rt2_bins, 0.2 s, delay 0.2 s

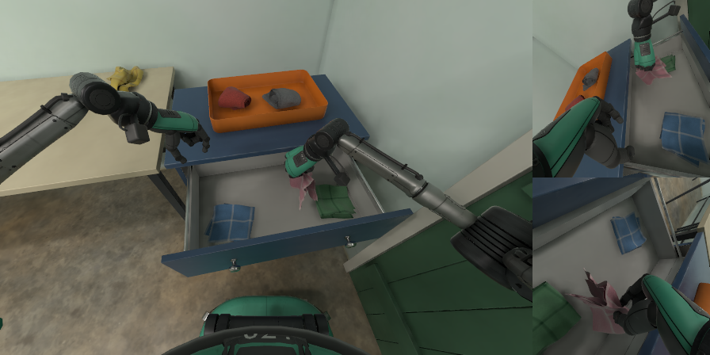R 539 -120 738, 43 -31 -85, -18 89 -42, 0, tips 15 39 123, 16 55 124, 7 45 63, -10 43 56, -22 42 51. L 492 186 881, -1 2 -100, -63 77 2, 28, tips 15 -17 124, 15 -77 126, 6 -44 74, -10 -40 66, -21 -39 59. Base. Head 0 45. Camera 148 0 1254, 58 0 -81, 0 -100 0

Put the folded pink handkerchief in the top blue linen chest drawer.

0 135 128 121 124 127 128 255 128 128 128 128 128 128 128 128 128 128 128 128 128 128 128 128 128 128 128 128 128 180 128 128 128 128 128 128 128 128 128 128 128 128 128 128 128 128 128 128 128 128
